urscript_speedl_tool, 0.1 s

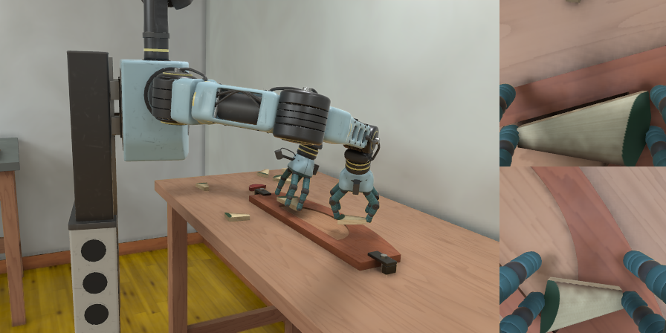R 279 377 1157, 6 94 34, 98 1 -21, 62, tips 19 -39 131, 19 39 131, -19 40 131, -19 -40 131. L 126 396 1324, -33 94 -7, -18 0 98, 102, tips 19 59 131, 19 -59 131, -19 -60 131, -19 60 131. Base. Camera 453, 1 22 97, 100 -3 0

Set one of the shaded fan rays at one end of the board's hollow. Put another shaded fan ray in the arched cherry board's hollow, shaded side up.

speedl(in_tool([0.000, 0.000, 0.000, 0.00, 0.00, 0.00]), a=5) # right
rq_move(114) # right
set_thumb([0.000, 0.000, 0.000]) # right
set_index([0.000, 0.000, 0.000]) # right
set_middle([0.000, -0.011, -0.007]) # right
set_ring([0.000, 0.012, -0.009]) # right
speedl(in_tool([-0.021, -0.017, 0.029, 0.04, 0.10, 0.01]), a=5) # left
rq_move(21) # left
set_thumb([0.000, 0.000, 0.000]) # left
set_index([0.000, 0.000, 0.000]) # left
set_middle([0.000, 0.014, 0.000]) # left
set_ring([0.000, -0.012, -0.003]) # left
set_base([0.000, 0.000, 0.00])
